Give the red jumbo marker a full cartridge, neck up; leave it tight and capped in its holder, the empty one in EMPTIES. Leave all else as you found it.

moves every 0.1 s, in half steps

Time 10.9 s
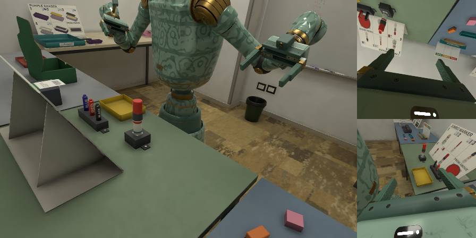C529 R442543500543537418421471445110e429569598 L559540392433553448565507424110e595551481

hold
B500503504
B499511514
B497522526
B495531537
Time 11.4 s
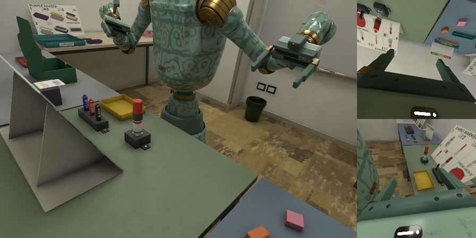C529 R448543492548537420424472441110e430569592 L571540389436553444568507427110e601551480

B494538546
B493541550
B493541550
B494537545
B496530537
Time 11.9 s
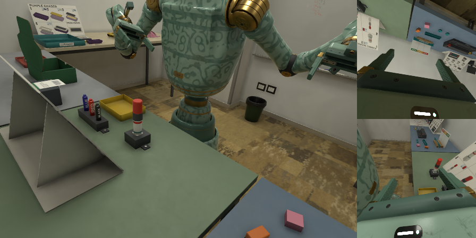C529 R472543466561538430435471429110e436569562 L610540386446553435580507440110e623551481

B497521526
B499511512
hold
R496500503
hold
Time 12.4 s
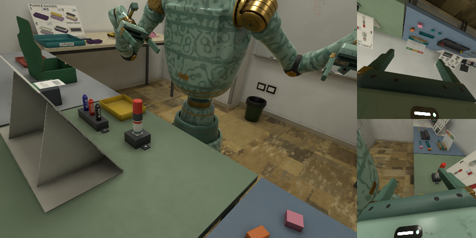C529 R476543462563537432438472427110e439569553 L617540386448553433582507443110e630551482

hold
hold
hold
R488504492506508499497 L475510497502502500500
R478510484512516500491 L447522491506506499496
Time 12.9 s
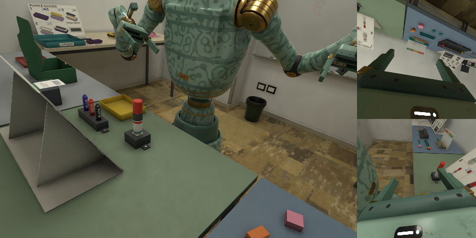C529 R475544461560539431435474429101e439569553 L614542386448554434581507442110e629551481

R468516476518524498500 L419534486507508496500
R462520473522530499494 L405538485507510496494
R460520474522532499500 L399540484510510498500
R462518475522532499493 L397542485510512498500e492520463
R465518477522532499500 L397542485509512496500e493520455
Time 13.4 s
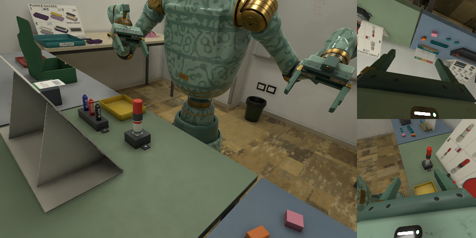C529 R465549454542553426418487444088e435567549 L588553381444560444576510435104e627556475

R467516480524532499492 L395540485511512496495
R472514485524532499500 L395538485512510498500
R477512488522532499492 L395536487512510498497
R480510492522532499500e462466475 L396534489513512495500
R482510493522532499493e448450478 L394532491513514495496
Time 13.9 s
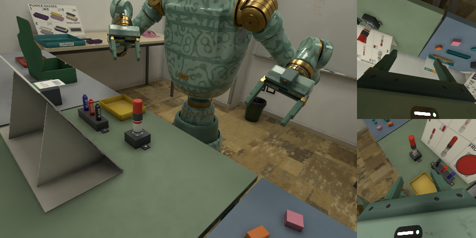C529 R459553450522568430405498469065e428562541 L561563378441568457569515429092e627558458

R480510494520532500500e448444474 L392528494515514495500
R478510494522532499493e453446469 L391522498517514494495
R474512491522532499500e458444466 L390514502521514494500
R471514488522532497495e462440465 L389504509523514493494e456482378
R471514488522532497500e466442464 L394490520524514489500e445472373
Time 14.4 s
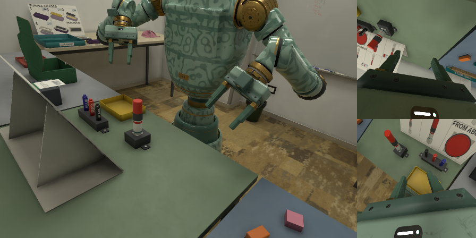C529 R452557448504581442400503498053e416547533 L531567378441578477561524425081e620556429

R467514487522532497494e474446463 L400476531525516485492e436458370
R466516485522532499500e482452461 L413462543527514480500e425446375
R466516483520530500495e488460462 L424456548524512477493e412446390
R465516481520530498500e490458461 L429462550518510470500e392450404
R464518483522530497500e490454463 L424472548513510467494e378448415
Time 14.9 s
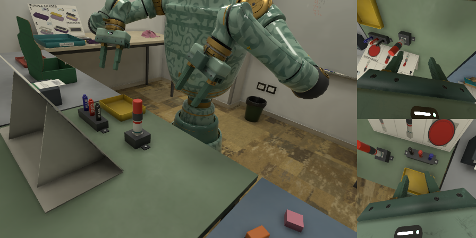C529 R443561443491591460404502527042e411535523 L509559390460591499559525423060e598544399

R468514484518526498500e492456469 L419486543507510464500e372436426
R475510489514518499500e495464477 L416500538502510463495e369428441
R487504495508510500500e497478486 L412512530498508462500e363428459
R496500499502504500497e499492496 L411518525497508464497e363430478
R500500502500500500497 L424518518496506470500e382440492
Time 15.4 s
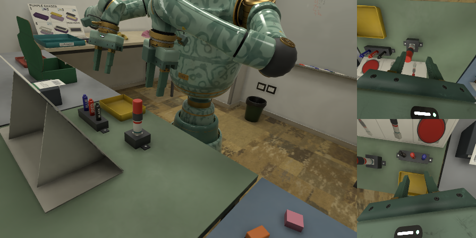C529 R438564441487595470408500539039e410527518 L487561398492600501558505419052e563526386

L443514512497504478500e411454502
L469508507498504488500
L486502503499502496500
R502498500
hold
hold
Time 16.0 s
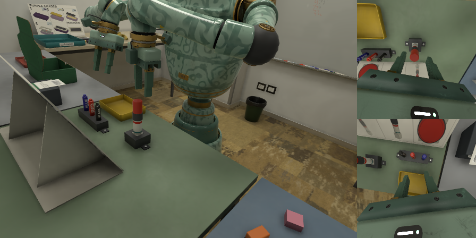C529 R439564441487595470408500538039e410527518 L481563399500600500557500418052e551520386

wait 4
R502498502 L502498502
hold
hold
hold
L493518497e498502500
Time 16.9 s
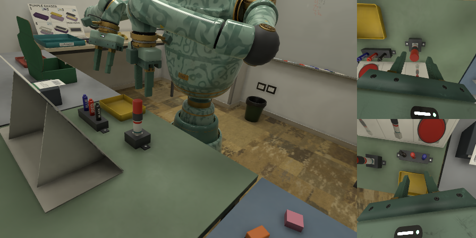C529 R439563441487595470408500538039e410527517 L481563399500600500557500418052e551520386

L486538493e493506504
L484554493
L486560493
L491562496
L495558497
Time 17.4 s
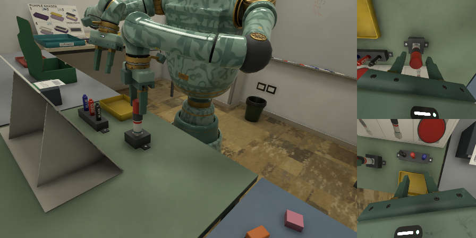C529 R439564441487595470408500538039e410527518 L477578397501600500557500418052e549525388

L498550500
L500540500e500508502
L500522502
L502506500
hold
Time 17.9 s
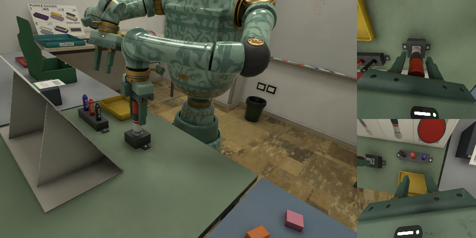C529 R439563441487595470408500538039e410527517 L477585397500600500557500418052e549528389

L500498500500500500460
L500498502500500500460
L500498502500500500469
hold
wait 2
L500498500500458500500
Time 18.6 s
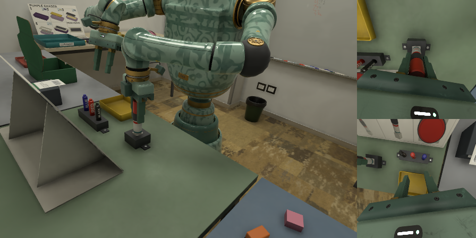C529 R439563441487595470408500538039e410527517 L477585397501600500557500418030e549528389

L500498500500418500500e500504502
L500498500500398500500e500500500
L500498500500396500500e502502500
L500498500500396500500e502500500
L500498500500398500500
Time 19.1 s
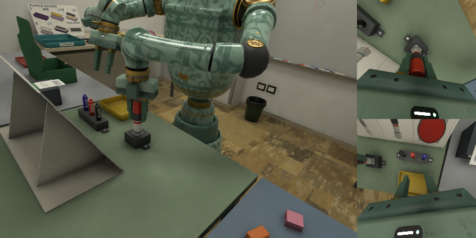C529 R439564441487595470408500538039e410527517 L477585397501600500599499488030e549529389

L500498500500398500500e502502502
L500500500500398500500e502498500
L500498500498398500500e502496498
L500498500498396500500e502498498
L500498500500398500500e502500500
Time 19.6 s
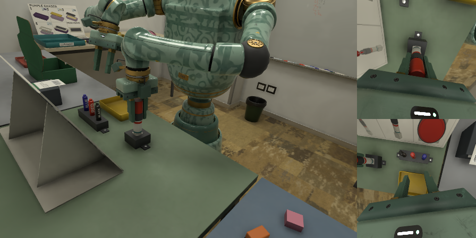C529 R439564441487595470408500538039e410527517 L477585397501600500568499573030e549529389

L500498500500398500500e500502502
L500498500498398500500
L500498500498404500500
L500498500500438500500
hold
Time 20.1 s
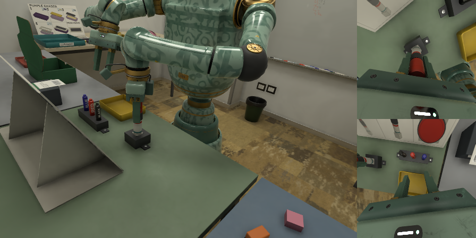C529 R439564441487595470408500538039e410527518 L477585397501600501493500600030e549532391

hold
L502500500498500500500
hold
hold
L500498500500500500510
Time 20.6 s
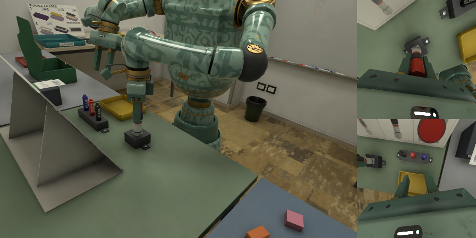C529 R439563441487595470408500538039e410527518 L477585397500600500492500600030e549532391

hold
hold
hold
L500500502498508500500
L500500500498546500500
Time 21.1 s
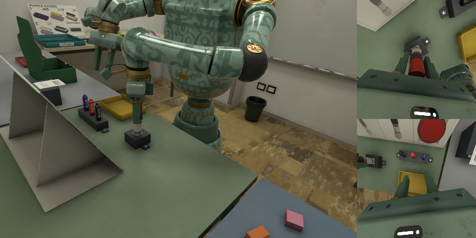C529 R439563441487595470408500538039e410527518 L477585397500600500498500600040e549532391

L502500500500588500500
L502498502500608500500
L502498502500612500500
L502498502500612500500
L500500500500612500500
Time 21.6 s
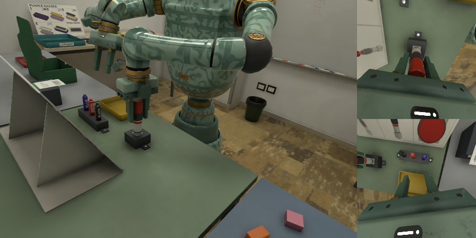C529 R439563441487595470408500538039e410527518 L477585397500600500582500558040e549526388

L500500502500614500500
L500498502500614500500
L502498502500614500500
L502498500500612500500
L500498500500612500500
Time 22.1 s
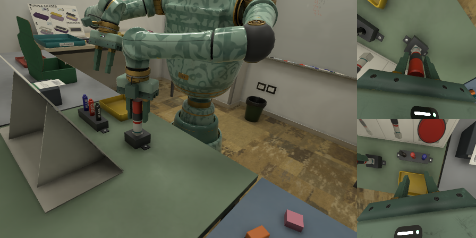C529 R439563441487595470408500538039e410527518 L477585397501600500591499459040e548519387

L500498500500612500500
L500500502500612502500
L502500502500612502500
L502498500500614500500
L500498500500614500500
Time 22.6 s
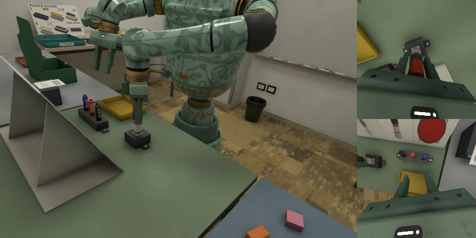C529 R439563441487595470408500538039e410527518 L477585397500600500511500401040e547512386

L500498502500614500500
L500498502500612500500
L502498502500612500500
L500498500500614500500
L500500500502614500500
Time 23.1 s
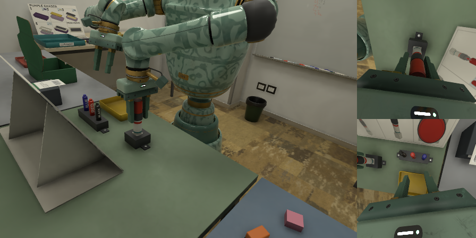C529 R439563441487595470408500538039e410527518 L477585397501600500427500431040e545507387

L500500500502612500500
L502500502500612500500
L502498502500612502500
L500498502500614500500
L500498500500614500500
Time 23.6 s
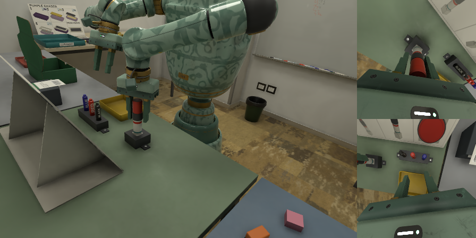C529 R439563441487595470408500538039e410527518 L477585397500600500407500537040e544503387

L500498500500614500500
L500500500502604500500
L500500502500566500500
L500498502500526500500
L502498500
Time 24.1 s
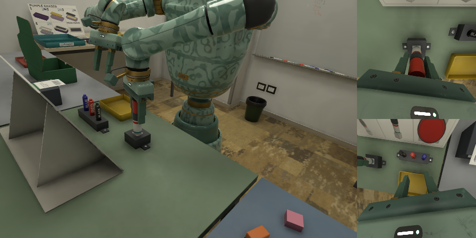C529 R439563441487595470408500538039e410527518 L477585397500600500445500584040e543500387

L502498500500500500461
hold
hold
hold
L500500500500492500500
L500500500500452500500
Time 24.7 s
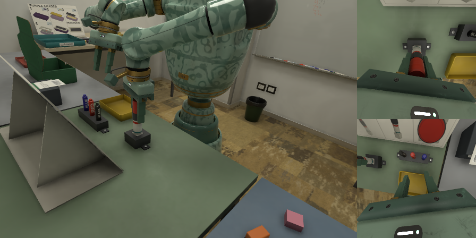C529 R439563441487595470408500538039e410527518 L477585397500600500445500583029e543500387

L500498500500410500500
L500498500500390500500
L500498500498388500500
L502498500498386498500
L502498500500386498500
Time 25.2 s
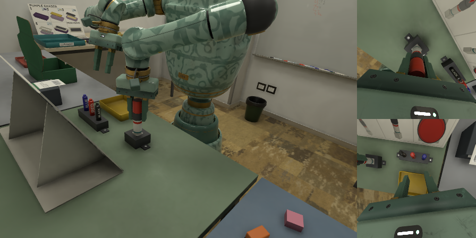C529 R439563441487595470408500538039e410527518 L477585397500600500400500504029e544503387

L502498500500384498500
L504498499498386498500
L504498499498384498500
L504498499500384498500
L504500499500386498500e506524499
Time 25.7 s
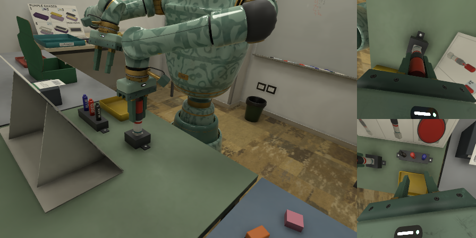C529 R439563441487595470408500538039e410527518 L477584397500600501447500415029e546508386

L504500499500386498500
L504500501500384498500
L504498501500384498500
L504498501499384496500
L504498501502386498500
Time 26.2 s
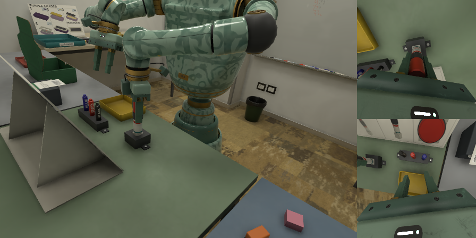C529 R439564441487595470408500538039e410527517 L477584397499600500537500407029e547514386

L504498501502386498500
L503498504502386498500
L503498504502386498500
L503498504502386498500
L501498504502386498500
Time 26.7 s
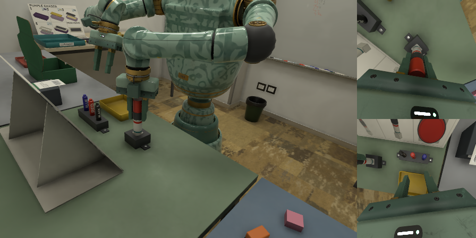C529 R439563441487595470408500538039e410527517 L477584397500600500600500496029e549519387

L501498504502386498500
L501498504500384500500
L500498502500386500500
L500498502500386500500
L498498502500386502500
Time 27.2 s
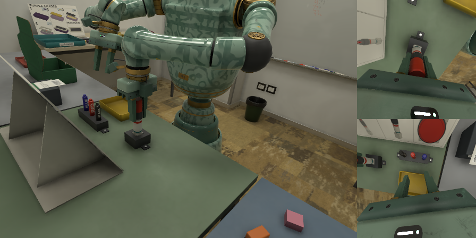C529 R439563441487595470408500538039e410527517 L478584397501600500554500584029e549526388

L498498500500384502500
L500498500500394502500
L500498500500432502500
hold
hold
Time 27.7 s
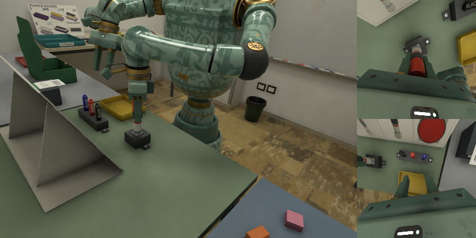C529 R439563441487595470408500538039e410527518 L478584397501600500485500599029e549531390

L498500500
L498500500500500500510
hold
hold
hold
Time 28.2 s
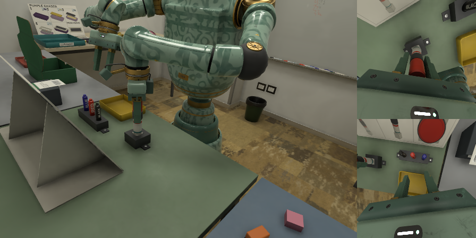C529 R439564441487595470408500538039e410527517 L477584397501600500485500599039e549531390

L502498500498508502500
L502498500498546502500
L500500502500588500500
L500498502500610500500
L500498502500614500500
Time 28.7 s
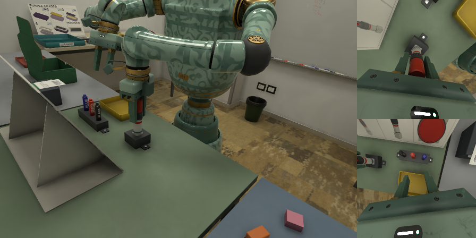C529 R439564441487595470408500538039e410527517 L477584397500600500546500589039e549527389

L502498500500616500500
L502500500500614500500
L500500500500614500500
L500498502500614500500
L500498502500614500500
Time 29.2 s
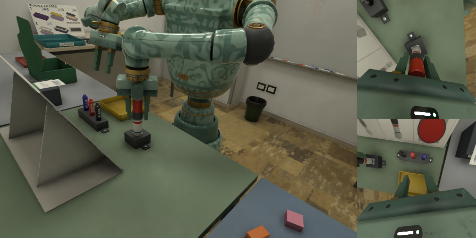C529 R439564441487595470408500538039e410527517 L477584397501600500599499515039e548520387

L500498502500614500500
L500498502500614500500
L502498500500614502500
L502500500500616502500
L502500500500616500500
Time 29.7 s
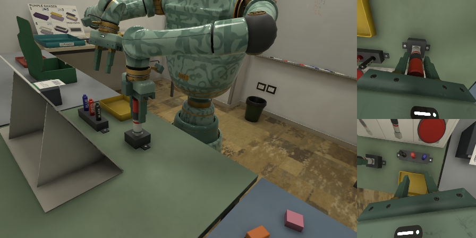C529 R439563441487595470408500538039e410527517 L477584397500600500554500416039e547514386

L500498502500614500500
L500498502500614500500
L500498502500614500500
L500500502500614500500
L500498500500614500500
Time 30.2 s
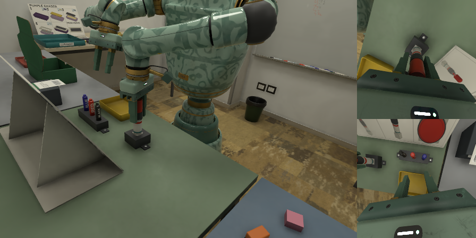C529 R439563441487595470408500538039e410527517 L477584397501600500454500411039e546508386

L502498500502614500500
L500498500502614500500
L500500502500614500500
L500498500500614502500
L502500502500614500500
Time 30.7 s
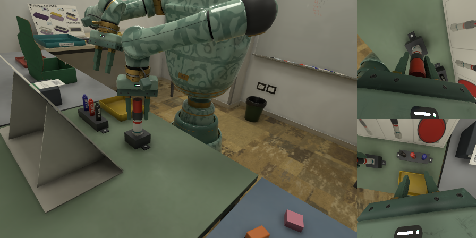C529 R439563441487595470408500538039e410527517 L477584397500600500400500495039e544504387

L502498500500616500500
L500498502500616500500
L500498500500614500500
L500500502500606500500
L502500502502568500500
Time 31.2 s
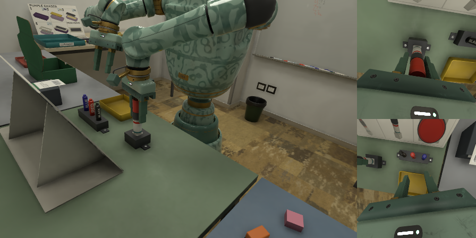C529 R439563441487595470408500538039e410527517 L477584397500600500435500576039e543500387

L500498500500526500500
L502498500500504500500
L500500500500500500461
hold
hold
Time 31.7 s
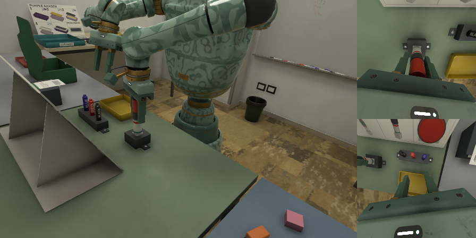C529 R439563441487595470408500538039e410527517 L477584397500600500445500584039e543500387

L502498502
hold
hold
L500498500500492500500
L500498500500454500500
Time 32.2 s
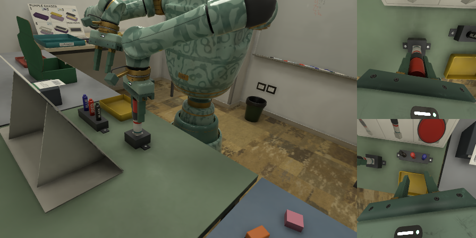C529 R439563441487595470408500538039e410527517 L477584397500600500440500580030e543500387

L500498500500412498500
L500498500500390498500
L502498500498386500500
L502498500498384500500e509520496
L502498500498386498500
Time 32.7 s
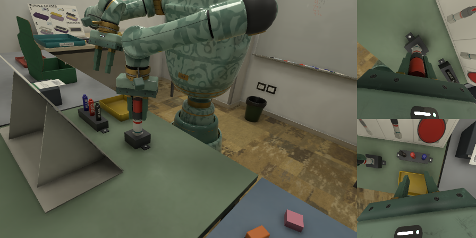C529 R439563441487595470408500538039e410527517 L477584397500600500400500493030e544503387

L502498500500386498500
L502498500500386498500
L504498499500386498500
L504498499498386498500
L504498499498384498500
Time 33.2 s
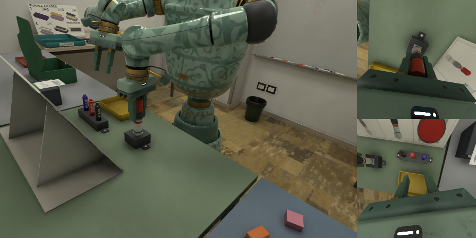C529 R439564441487595470408500538039e410527517 L477584397500600501446500416030e546508386

L504498499500384498500
L504498501500386498500
L502500502500386498500
L502500502500384498500
L502498502502386498500
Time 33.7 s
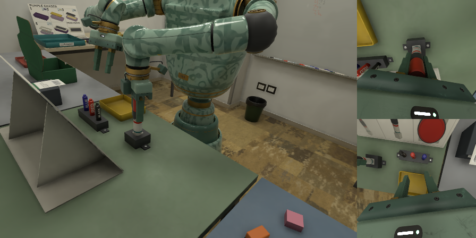C529 R439563441487595470408500538039e410527517 L477584397500600500556500417030e547513386

L502498502502386498500
L502498502502386498500
L502498502500384498500
L503498504500386498500
L500498502500386500500
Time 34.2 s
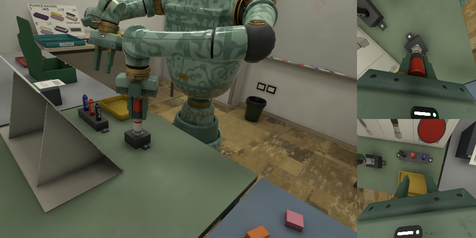C529 R439564441487595470408500538039e410527517 L477584397500600500600500506030e548518387

L500498502502386500500
L500498502502386500500
L500498502500384500500
L500498502500386500500
L500498502500386500500
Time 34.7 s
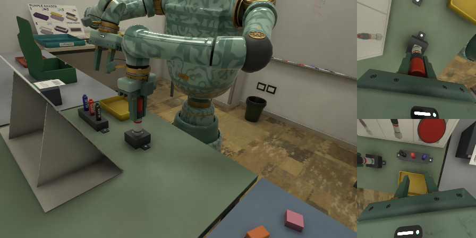C529 R439563441487595470408500538039e410527517 L477583397501600500545500589030e549525388

L500498500500384500500
L500498500500392502500
L500500500500432502500
L500500500500474500500
hold
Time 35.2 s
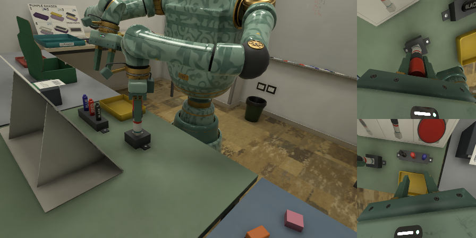C529 R439563441487595470408500538039e410527517 L478583397501600500484500599030e549530390

hold
L500498500498500502510
hold
hold
hold
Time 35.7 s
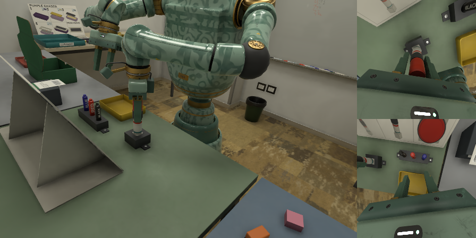C529 R439563441487595470408500538039e410527517 L477583397500600500484500599040e549530390

L500500502500508500500
L500500502500548500500
L500498500500590500500
L502498500500610500500
L502498500500614500500
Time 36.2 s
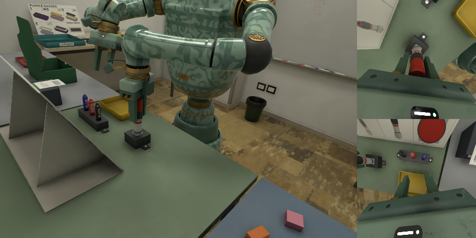C529 R439563441487595470408500538039e410527517 L477583397500600500546500589040e549526388

L500500502500614500500
L500500502500614500500
L500498502500614500500
L500498500500614500500
L500498500500614500500
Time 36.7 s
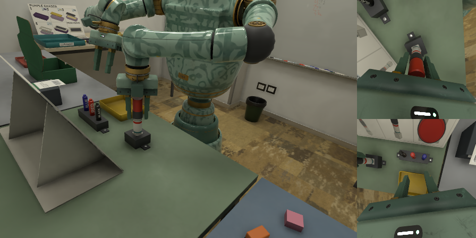C529 R439563441487595470408500538039e410527517 L477583397501600500600499504040e548519387

L500498502500614502500
L502498502500614502500
L502498500500614500500
L500500500500614500500
L500500502500614500500
